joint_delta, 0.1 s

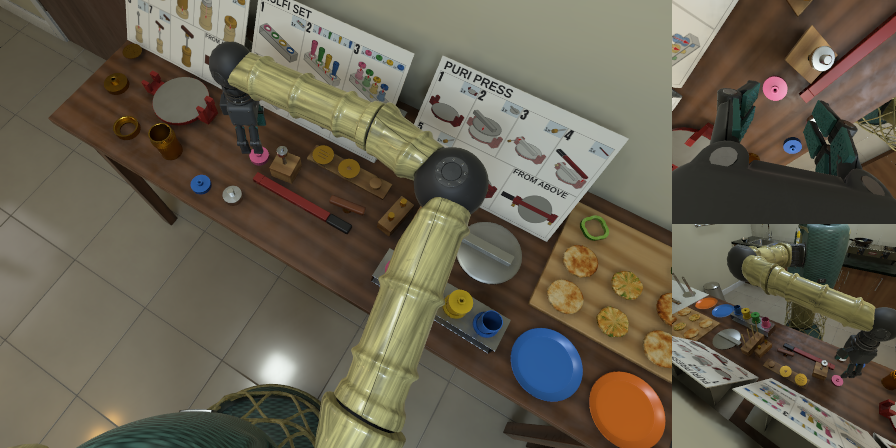R joints 103 28 77 88 -77 -85 -31, 818 -51 131, -2 0 -100, -100 3 2, 70. Torso joints 556. Base. Camera 208 -256 1043, 38 1 -93, -1 -100 -1

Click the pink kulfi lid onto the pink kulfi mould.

R473487489484477534477500 B500500500
